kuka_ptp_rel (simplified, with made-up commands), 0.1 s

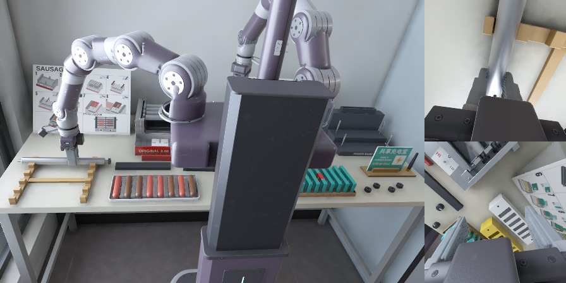R joints -15 32 19 90 0 38 -45, 475 -75 1100, 1 0 -100, 87 -50 1, 94. L joints 59 76 16 63 0 25 -148, 300 585 852, 0 0 -100, -100 -1 0, 27. Torso joints 884. Base. Camera -726 242 1610, 83 -16 -53, -12 -99 10

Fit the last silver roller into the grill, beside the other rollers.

R: PTP_REL {A1 0.04, A2 -0.06, A3 0.01, A4 0.06, A5 0.02, A6 -0.03, A7 -0.05}
L: PTP_REL {A1 -0.10, A2 -2.69, A3 0.53, A4 2.10, A5 0.00, A6 0.04, A7 0.10}
L: GRIP(0.2)
